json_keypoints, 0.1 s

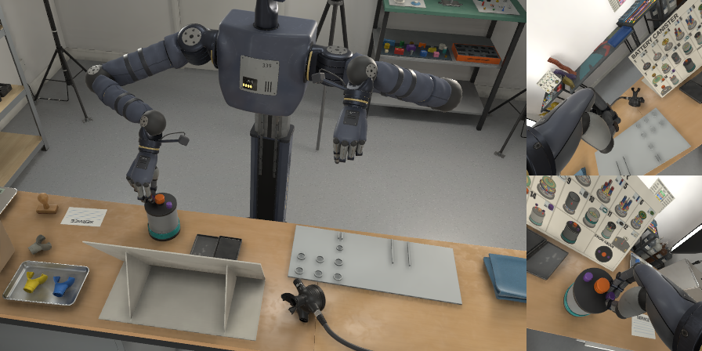R 484 -228 132, -1 0 -100, 100 -1 -1, 8, tips 15 34 124, 24 58 125, 6 55 125, -10 42 56, -22 42 51. L 441 299 373, 0 0 -100, -100 0 0, 0, tips 21 -44 80, 17 -48 124, 6 -43 74, -10 -40 66, -22 -38 60. Base. Camera 1375 335 1112, -73 -18 -66, -26 96 3
{"right": {"points": [484.6, -227.7, 252.2, 469.8, -227.7, 132.4, 497.4, -227.9, 132.1], "thumb": [15.5, 34.0, 124.3], "index": [24.2, 57.9, 125.1], "middle": [6.2, 55.5, 124.7], "ring": [-10.0, 42.1, 55.9], "little": [-22.0, 42.3, 50.7]}, "left": {"points": [441.1, 299.0, 492.5, 430.7, 299.2, 372.5, 450.7, 299.1, 372.5], "thumb": [21.4, -44.0, 80.2], "index": [17.2, -47.6, 124.5], "middle": [5.9, -43.4, 74.1], "ring": [-10.3, -39.9, 66.2], "little": [-22.1, -38.4, 60.0]}, "base": [0.0, 0.0, 0.000]}

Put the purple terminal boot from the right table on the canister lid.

{"right": {"points": [484.7, -227.9, 252.1, 473.7, -227.8, 132.2, 493.7, -228.0, 132.0], "thumb": [15.9, 42.8, 121.7], "index": [23.0, 53.4, 123.6], "middle": [6.1, 52.0, 123.0], "ring": [-10.1, 42.3, 55.8], "little": [-21.5, 41.9, 51.0]}, "left": {"points": [441.4, 298.7, 492.8, 431.0, 298.9, 372.9, 451.0, 298.9, 372.8], "thumb": [21.2, -44.2, 80.4], "index": [17.1, -47.5, 124.7], "middle": [5.9, -43.4, 74.0], "ring": [-10.3, -40.0, 66.5], "little": [-22.1, -38.5, 60.2]}}
